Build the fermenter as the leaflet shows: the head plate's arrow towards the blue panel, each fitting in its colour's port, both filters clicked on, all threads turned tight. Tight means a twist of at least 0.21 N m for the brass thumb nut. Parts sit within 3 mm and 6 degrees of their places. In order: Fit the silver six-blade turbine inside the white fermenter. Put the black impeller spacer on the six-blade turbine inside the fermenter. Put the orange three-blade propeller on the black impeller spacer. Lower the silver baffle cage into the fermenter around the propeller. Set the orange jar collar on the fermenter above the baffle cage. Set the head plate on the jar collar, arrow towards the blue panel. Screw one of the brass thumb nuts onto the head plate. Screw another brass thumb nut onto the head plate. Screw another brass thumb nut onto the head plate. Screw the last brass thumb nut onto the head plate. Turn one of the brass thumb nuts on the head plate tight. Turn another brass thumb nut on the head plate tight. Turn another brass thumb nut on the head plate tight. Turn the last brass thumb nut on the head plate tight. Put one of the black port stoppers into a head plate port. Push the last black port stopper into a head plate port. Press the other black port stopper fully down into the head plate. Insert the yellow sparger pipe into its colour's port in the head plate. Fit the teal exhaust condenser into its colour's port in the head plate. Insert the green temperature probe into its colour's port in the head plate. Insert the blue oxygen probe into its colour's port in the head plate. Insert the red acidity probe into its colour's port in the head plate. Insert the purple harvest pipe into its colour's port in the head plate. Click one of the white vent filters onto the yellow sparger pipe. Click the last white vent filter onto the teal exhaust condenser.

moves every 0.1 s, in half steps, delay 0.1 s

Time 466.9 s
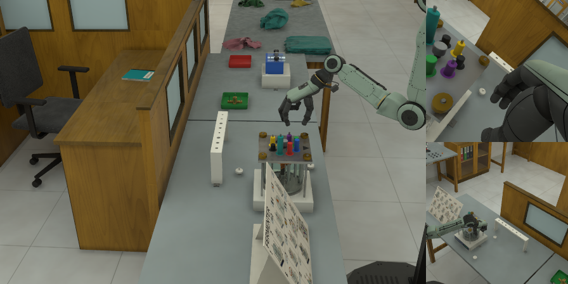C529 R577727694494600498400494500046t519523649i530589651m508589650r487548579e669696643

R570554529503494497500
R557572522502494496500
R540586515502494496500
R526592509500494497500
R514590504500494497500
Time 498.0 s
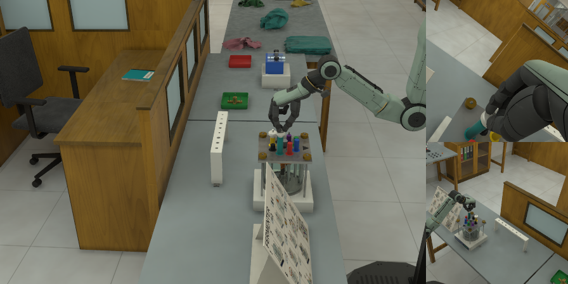C529 R554707644488599498401488508000t519544648i530564650m508560648r487548576e665696642

Rt502512496i499493497m500498499
hold
R500564500t502514496i498492497m499498499r500500499
R500546500t502515495
R500526500
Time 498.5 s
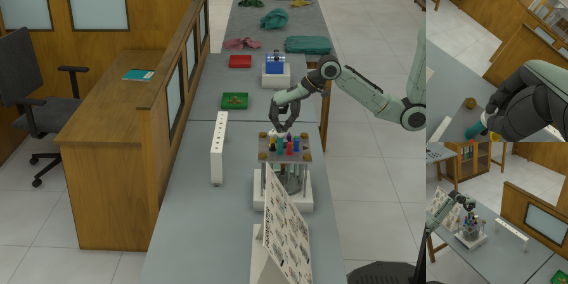C529 R554707644488599498401488508000t519545648i531564650m508558647r487549574e665696642

R500508500t502514496r500500499
R502496499t502511497i499493497m501500500
R500494500t502504499i500500499m501504501r500500501
Rt500491502i501510501m501511502r500499505
Rt500487502i501513501m500514502r500499506
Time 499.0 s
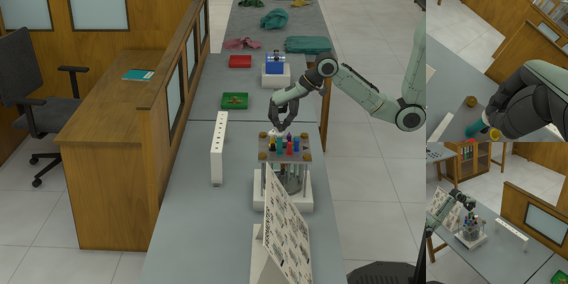C529 R554706644493600499401493508000t520552646i530561649m508561648r487549574e662696642

Rt500488502r500499505
hold
Rr500500501
hold
hold
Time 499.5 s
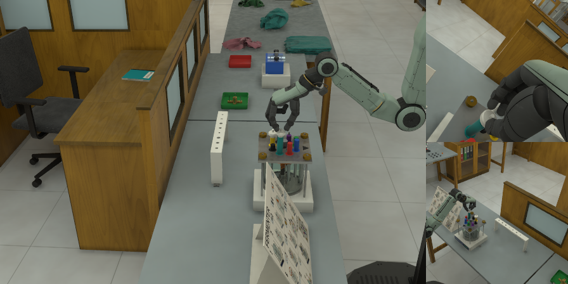C529 R554706644493600499401493508015t519539648i531573650m508574650r487548580e662696642

hold
hold
hold
hold
hold
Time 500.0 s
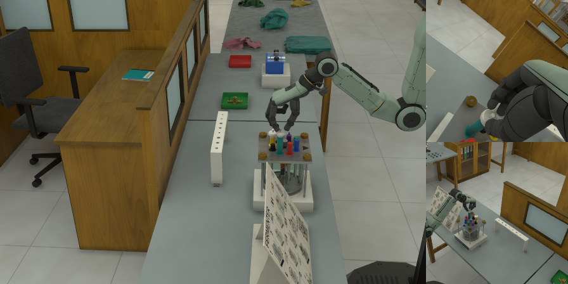C529 R554706644493600499401493508016t520539648i531573650m508574650r487548580e662696642

hold
R500474503t500496500i499504500m500504500
R501448510502500499500t500493500i499508500m500507500
R498432531502500496500t500490500i500511500m500510500
R495426555500500494500t500489500i500511500m500511500
R495426571501500492500t500488500i500511500m500511500
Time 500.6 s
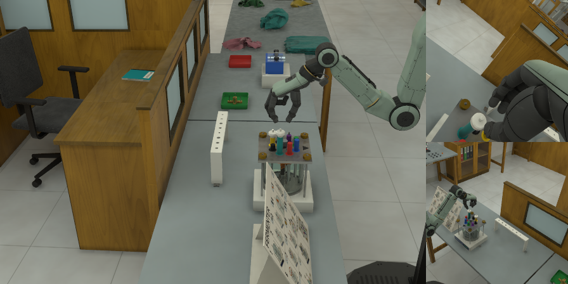C529 R554697647494600500400494508029t519533648i530580650m508580650r487548580e655695643

R498432576501500492500t500488500i500511500m500511500
R497442569502500493500t500491500i500508500m500508500
R498454555i500505500m500505500
R499474530
R499492508
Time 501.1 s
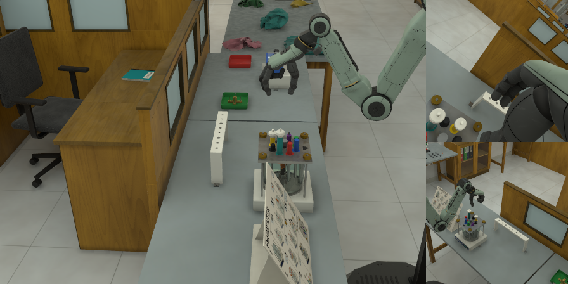C529 R554679665499600500400499508058t519518648i531595650m508595650r487548580e636690652

hold
hold
hold
hold
hold
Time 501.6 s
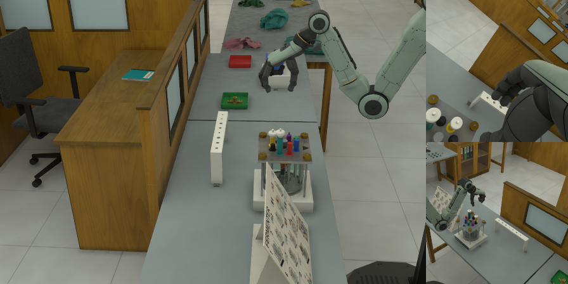C529 R553678666499600500400499508059t519517648i531595650m508596650r487548580e635689653

hold
hold
hold
hold
hold
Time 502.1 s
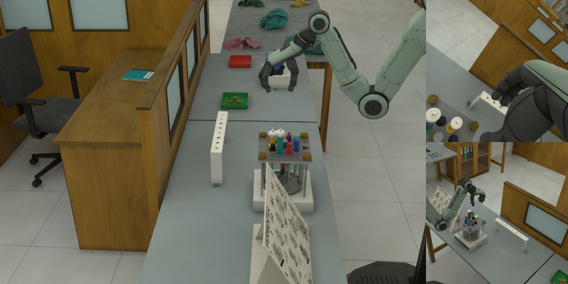C529 R553678666499600500400499508059t519517648i531595650m508596650r487548580e635689653

hold
hold
hold
hold
hold
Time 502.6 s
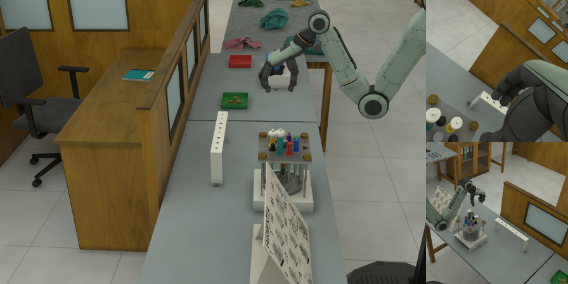C529 R553678666499600500400499508059t519517648i531595650m508596650r487548580e635689653

done
